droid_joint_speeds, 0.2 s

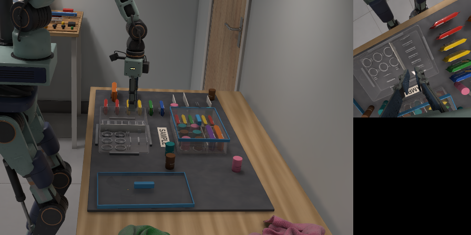R joints 32 30 20 128 -24 26 19, 393 -94 113, 0 -1 -100, 19 98 -1, 18. Torso joints 407. Base. Camera 298 -1783 822, 14 90 -41, 99 -12 8

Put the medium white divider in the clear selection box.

[-0.56, 0.11, -0.17, -0.32, 0.27, 0.14, 0.85, 0.87, 0.000, 0.000, 0.000, 0.00]
